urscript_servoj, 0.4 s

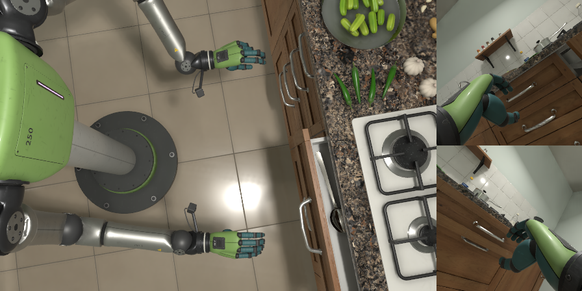R joints -2 6 5 85 -34 12 41, 605 -271 52, 83 4 -55, 55 2 83, 50, tips 15 14 124, 21 79 125, 4 79 125, -13 80 122, -28 81 110. L joints 37 47 -87 89 -59 -69 129, 596 274 56, 82 10 -56, -55 -9 -83, 50, tips 15 -14 124, 24 -79 125, 6 -79 125, -10 -40 66, -22 -39 60. Camera 492 -144 1196, -1 13 -99, 100 4 0
servoj([-0.0264, 0.1056, 0.0827, 1.4921, -0.5978, 0.2038, 0.7109]) # right
rq_move(122) # right
set_thumb([0.015, 0.014, 0.124]) # right
set_index([0.021, 0.079, 0.125]) # right
set_middle([0.004, 0.079, 0.125]) # right
set_ring([-0.013, 0.080, 0.122]) # right
set_little([-0.028, 0.081, 0.110]) # right
servoj([0.6541, 0.8140, -1.5176, 1.5534, -1.0331, -1.2011, 2.2522]) # left
rq_move(122) # left
set_thumb([0.015, -0.014, 0.124]) # left
set_index([0.024, -0.079, 0.125]) # left
set_middle([0.006, -0.079, 0.125]) # left
set_ring([-0.010, -0.040, 0.066]) # left
set_little([-0.022, -0.039, 0.060]) # left

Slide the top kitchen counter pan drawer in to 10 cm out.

halt
